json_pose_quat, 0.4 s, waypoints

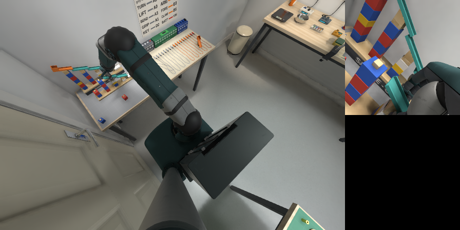R 717 145 888, 2 3 -100, 99 16 2, 24, tips 15 27 124, 21 67 126, 4 65 125. Base. Camera -17 138 1583, 28 -23 -93, -62 -78 0
{"arm": {"position": [0.717, 0.145, 0.888], "rotation": [0.002, -0.647, -0.762, -0.016], "gripper": 0.024, "thumb": [0.015, 0.027, 0.124], "index": [0.021, 0.067, 0.126], "middle": [0.004, 0.065, 0.125]}, "base": [0.000, 0.000, 0.000]}

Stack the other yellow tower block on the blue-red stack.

{"arm": {"rotation": [0.002, -0.646, -0.763, -0.016], "gripper": 0.033, "thumb": [0.015, 0.020, 0.124], "index": [0.021, 0.073, 0.126], "middle": [0.004, 0.074, 0.125]}}
